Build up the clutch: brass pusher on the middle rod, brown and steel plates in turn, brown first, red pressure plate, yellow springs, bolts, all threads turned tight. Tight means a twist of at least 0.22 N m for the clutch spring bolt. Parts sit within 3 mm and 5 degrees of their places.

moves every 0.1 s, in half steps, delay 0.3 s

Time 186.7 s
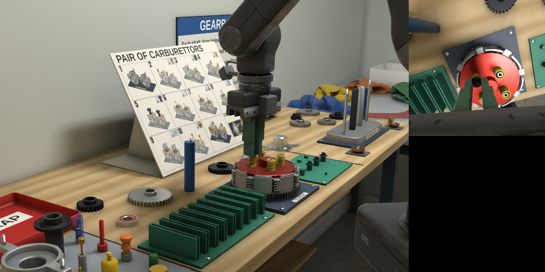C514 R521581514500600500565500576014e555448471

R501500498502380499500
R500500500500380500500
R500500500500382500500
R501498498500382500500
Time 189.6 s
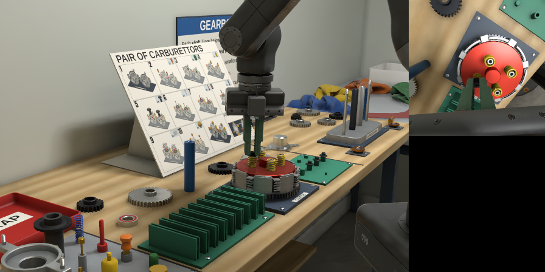C514 R521581514500600501600500503008e555448471

R503500497500620500500
R503500497500620500500
R503500497500620500500
R503500497500612500500
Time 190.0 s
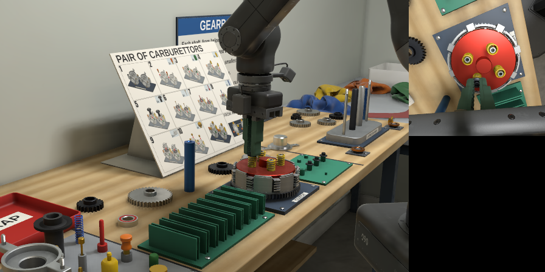C514 R521581514500600500556500417008e555448471

R503500497500570500500
R503500497500526500500
hold
hold
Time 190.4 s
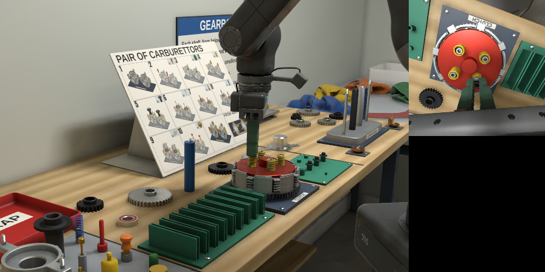C514 R521582514500600500472500404008e555448471

R503500497500500500510
R503500497500500500506
hold
hold
R502498499500492500500
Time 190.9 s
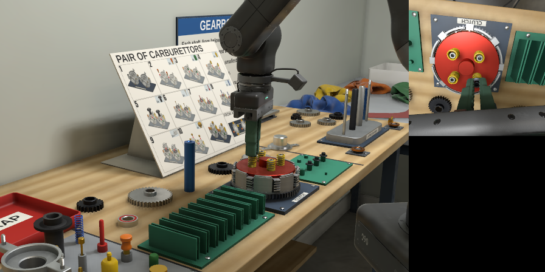C514 R521582514500600501461500408008e555448471

R500498500500450500500
R499498498500404500500
R501500498500384500500
R501498498500382500500
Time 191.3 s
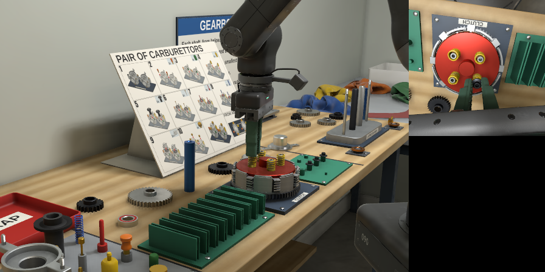C514 R522582514500600500468500405014e555448471

R502498499500382500500
R500498500500380500500
R499500498500380500500
R501500498500380500500
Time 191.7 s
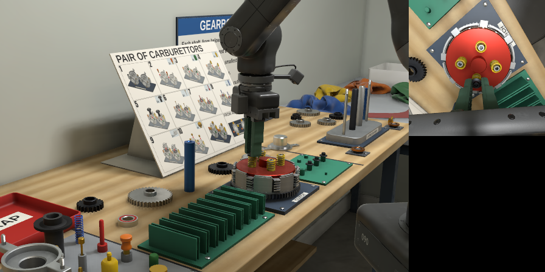C514 R521581514500600500550500413014e555448471

R501500498500380500500
R502498499500380500500
R501498498500382500500
R501498498500382500500
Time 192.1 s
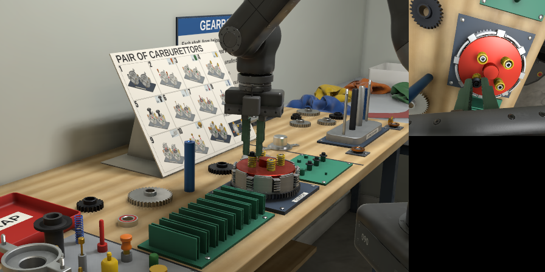C514 R521582514500600500599500485014e555448471

R501500498500380500500
R502500499500380500500
R502498499500380500500
R501498498501380502500
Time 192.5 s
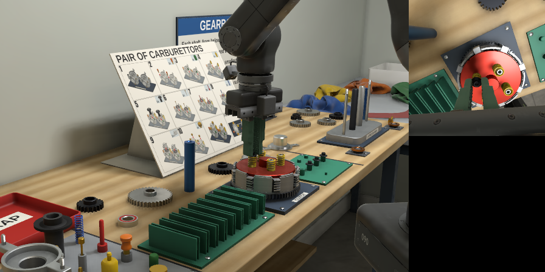C514 R521581514500600500573500568014e555448471

R501498498501382502500
R501500498502382499500
R500500500502380499500
R499500498500380500500
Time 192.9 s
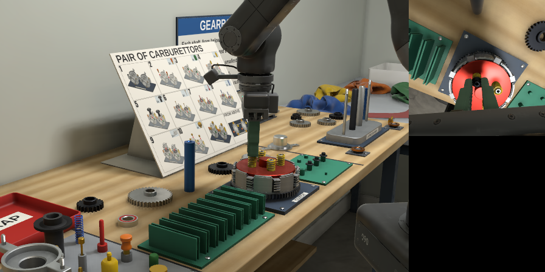C514 R521582514500600499492500600014e555448471

R501498498500380500500
R501498498500388500486
R502498499500430500500
hold
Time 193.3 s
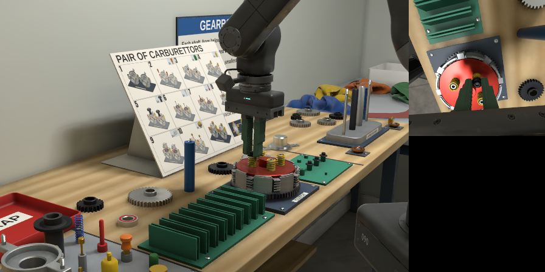C514 R521582514500600500424500565014e555448471

hold
R503500497500508500500
R503500497500550500500
R503500497500596500500
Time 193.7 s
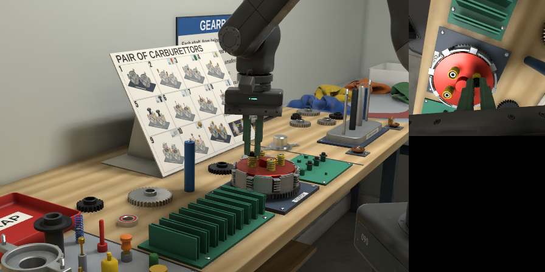C514 R521581514500600500401500517009e555448471

R503500497500616500500
R503500497500620500500
R503500497500622500500
R503500497500622500500
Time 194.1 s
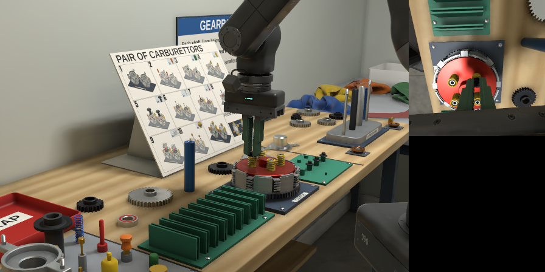C514 R521582514500600500420500560008e555448471

R503500497500622500500
R503500497500622500500
R503500497498622501500
R503500497498622501500
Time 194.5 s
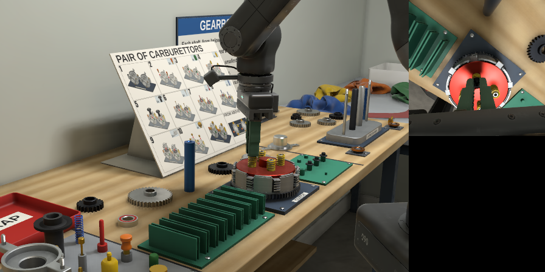C514 R521582514500600500496500600008e555448471

R503500497500622500500
R503500497499620498500
R503500497498620501500
R504500499500622500500
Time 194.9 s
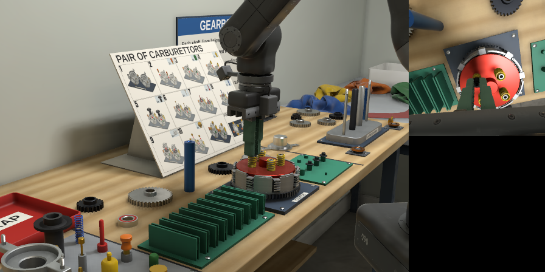C514 R521582514500600500576500565008e555448471

R504500499500622500500
R504500499500622500500
R503500497500622500500
R503500497500622500500
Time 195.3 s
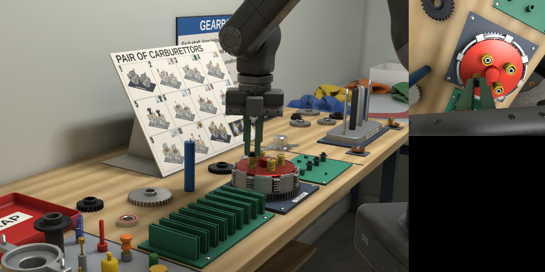C514 R521582514500600500598500481008e555448471

R503500497500620500500
R503500497500620500500
R504500499500622500500
R503500497500614500500
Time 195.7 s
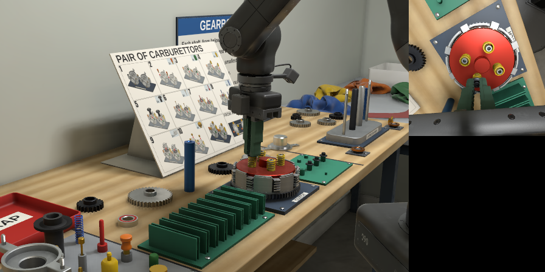C514 R521582514500600500546500411008e555448471

R501500498500572500500
hold
R500500500500504500500
hold
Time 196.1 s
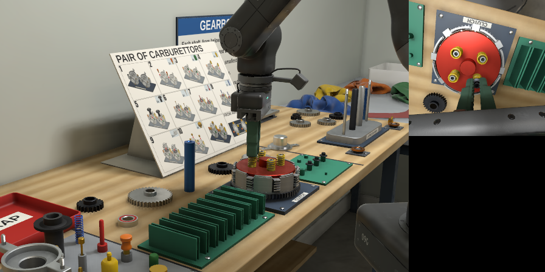C514 R521582514500600500466500406009e555448471

R500500500500500500511
hold
hold
hold
R501498498
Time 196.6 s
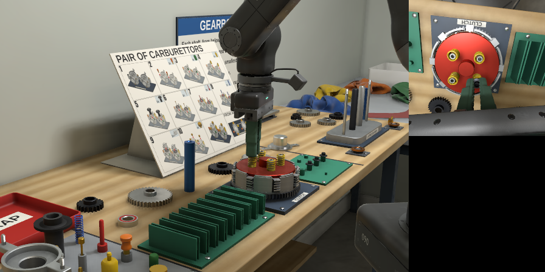C514 R521582514500600500461500408008e555448471

hold
R501494498500496500500
R505466503500472500500
R513440511500446500500
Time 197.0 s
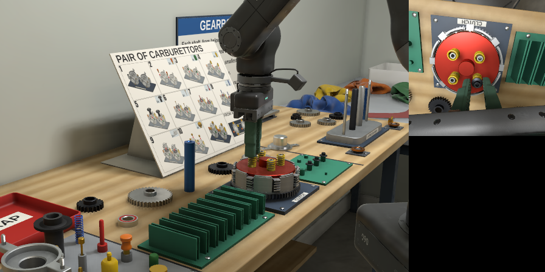C514 R521582514500600500461500408019e555448471

R538452531500420500500
R559482552500400500500
R569498566500392500500
R569500568500390500500
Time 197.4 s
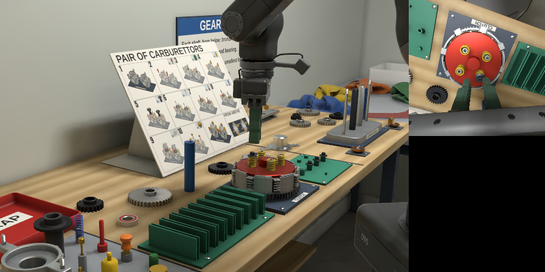C514 R523574516500600500489500401019e560445469

R571500565500390500500
R570504563502390499500
R563520561502390499500
R557540554502390499500
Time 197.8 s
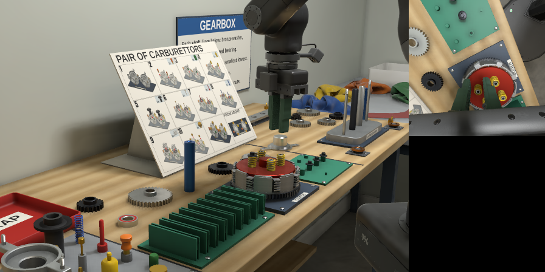C514 R538573530500600500564500423019e566445474

R554556549501392498500
R548560545502398499500
R534556532500424500500
R521546517502454499500
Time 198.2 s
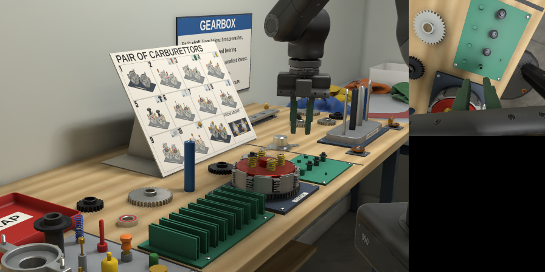C514 R550578542499600500599501484019e568448485

R510528505502478499500
R502512499
R499504498
hold
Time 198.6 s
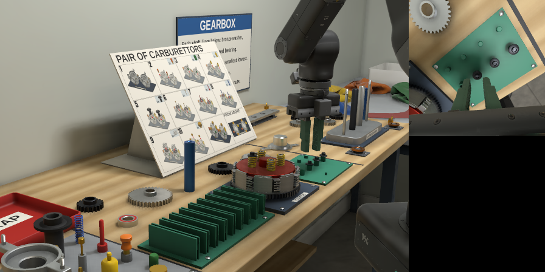C514 R558591549500600500591500542019e567455497

hold
hold
R499504498500498500500
R499510498
R499518498
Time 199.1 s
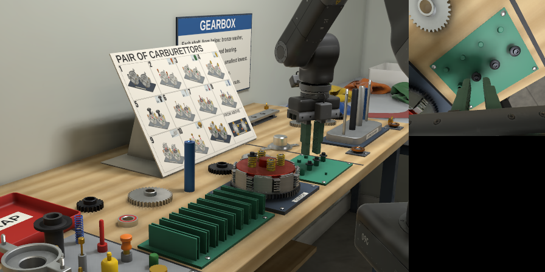C514 R558592549500600500591500542019e566456499

R499522498
R499520498
R499512498
R499504498
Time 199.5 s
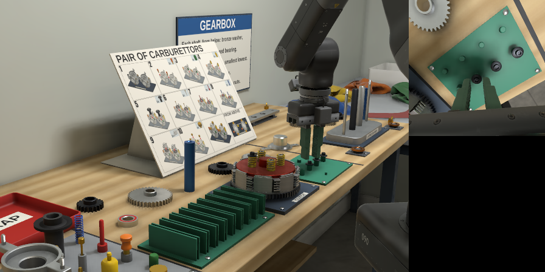C514 R558595549500600500590500543019e565457500

hold
R499500498500500500480
hold
hold
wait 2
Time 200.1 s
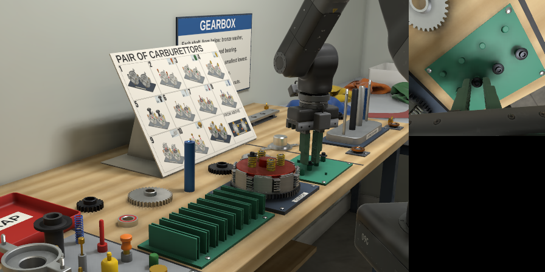C514 R558597549500600500590500543019e564459502

hold
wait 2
R501482498
R499466496500492500500
R494452487500470500500
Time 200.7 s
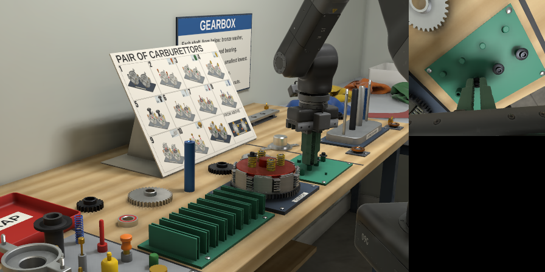C514 R558597549500600500590500543009e564459502

R488446480500444500500
R482446472500420500500
R478454467500406500500
R477458463500400500500
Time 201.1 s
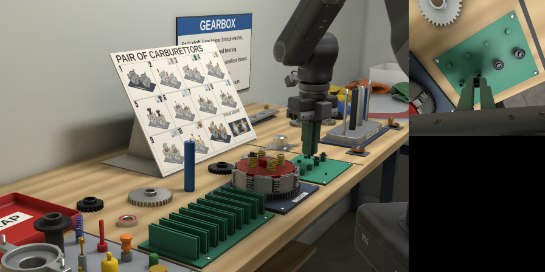C514 R557589548500600500582500557009e566455498

R477460463500396500500
R474464462500396500500
R474472460500396500500
R472482454500396500500
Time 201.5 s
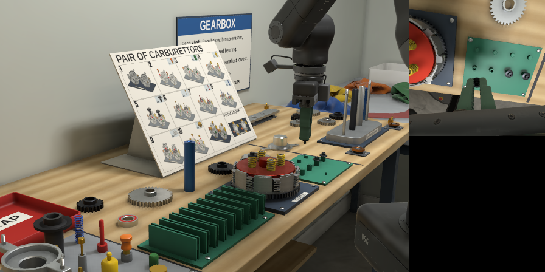C514 R552579541500600500525500597009e568449487

R469490451500396500500
R467494451500398500500
R467494449500398500500
R467494449498396501500
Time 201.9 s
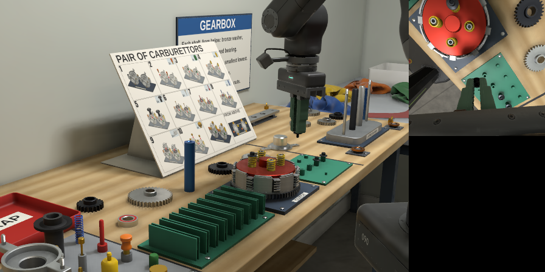C514 R546574532500600500449500586009e569445477

R469494449498396501500
R469496451501396502500
R469496451501398502500
R470498452500402500500
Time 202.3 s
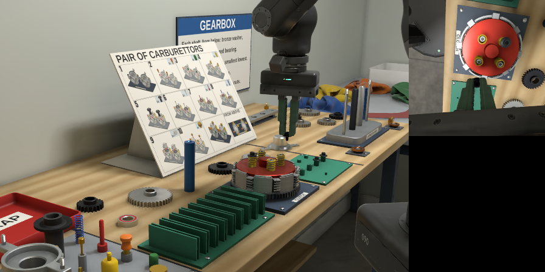C514 R539573521501600500403501526009e568443471

R471502456500412500500
R481512470498438501500
R491520484498466501500
R496518493500486500500
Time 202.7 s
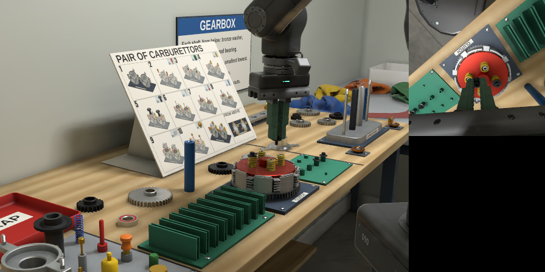C514 R533573512500600501408500460009e568442465

R499510496
hold
hold
hold
